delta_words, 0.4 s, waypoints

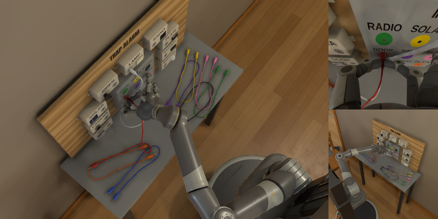R -107 1331 592, -64 57 52, 63 0 78, 5, tips 0 -16 159, 30 125 156, 0 12 162, -30 126 155. Base. Camera 1490, 2 92 38, 100 -3 0

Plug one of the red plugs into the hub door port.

R left 4 away 2 tipaway 0 close 5t500511494i500500500m500482489r500500500 B500500500
